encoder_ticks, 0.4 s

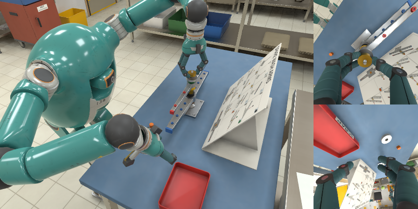R joints 78 80 -34 98 112 -79 -117, 537 -228 130, 14 55 -82, -91 39 11, 57, tips 0 -38 145, 12 36 146, -12 36 146. L joints 139 60 -92 94 -63 90 102, 504 120 184, 1 1 -100, 76 65 1, 24, tips 0 21 145, 12 -19 146, -12 -21 146. Torso joints 397. Base. Camera 716 -601 663, -35 67 -66, 90 43 -4
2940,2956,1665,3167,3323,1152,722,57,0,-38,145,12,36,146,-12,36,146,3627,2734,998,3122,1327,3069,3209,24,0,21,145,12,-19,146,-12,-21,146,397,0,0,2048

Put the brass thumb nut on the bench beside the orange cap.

2939,2957,1665,3167,3324,1152,720,58,0,-38,145,12,37,146,-12,37,146,3688,2728,914,3120,1372,3027,3764,9,0,8,140,12,-10,143,-12,-10,143,397,0,0,2048
